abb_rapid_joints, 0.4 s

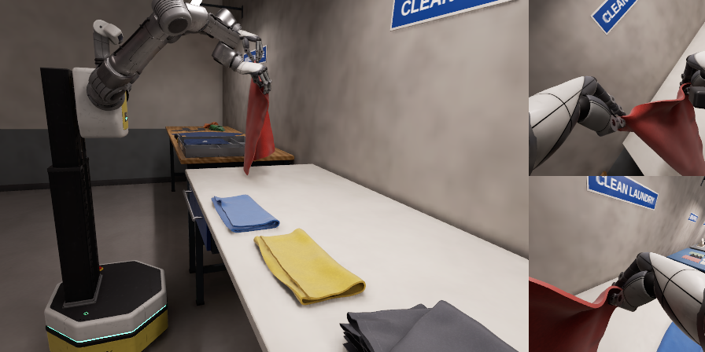R joints 125 68 -109 100 -115 72 -56, 715 -268 1253, 54 12 -83, 54 -81 24, 0, tips 17 39 135, 24 54 136, 6 54 136, -11 52 131. L joints 137 35 -107 82 99 -48 53, 720 -85 1388, 26 0 -96, -87 42 -24, 0, tips 17 -41 134, 25 -56 136, 5 -53 136, -11 -51 131. Torso joints 732. Base. Camera 234 -1609 1227, 33 91 -24, 94 -33 3
T_ROB_R: MoveAbsJ [125.3,67.8,-109.3,100.1,-115.1,71.8,-55.7], vmax, fine, tool0;
T_ROB_R: g_MoveTo 0.0;
T_ROB_R: Set_thumb [16.6,39.2,135.4];
T_ROB_R: Set_index [24.4,53.7,135.5];
T_ROB_R: Set_middle [5.6,53.9,135.7];
T_ROB_R: Set_ring [-11.2,51.7,130.9];
T_ROB_L: MoveAbsJ [137.4,35.3,-106.7,82.0,98.9,-47.8,52.7], vmax, fine, tool0;
T_ROB_L: g_MoveTo 0.0;
T_ROB_L: Set_thumb [17.0,-41.2,134.3];
T_ROB_L: Set_index [24.9,-56.5,136.4];
T_ROB_L: Set_middle [4.6,-53.4,136.5];
T_ROB_L: Set_ring [-11.2,-51.1,131.4];
Set_torso [731.9];
Set_base [0.0,0.0,0.0];

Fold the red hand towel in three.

T_ROB_R: MoveAbsJ [127.1,72.7,-108.2,92.1,-105.5,65.9,-86.3], vmax, fine, tool0;
T_ROB_R: Set_thumb [20.4,73.0,120.5];
T_ROB_R: Set_index [20.4,35.6,127.8];
T_ROB_R: Set_middle [5.8,45.2,131.2];
T_ROB_R: Set_ring [-11.2,52.1,130.9];
T_ROB_L: MoveAbsJ [137.1,34.9,-106.9,82.4,98.1,-47.4,53.7], vmax, fine, tool0;
T_ROB_L: Set_thumb [20.5,-71.1,120.3];
T_ROB_L: Set_index [20.6,-36.8,127.9];
T_ROB_L: Set_middle [5.5,-42.6,130.4];
T_ROB_L: Set_ring [-11.3,-51.8,131.4];
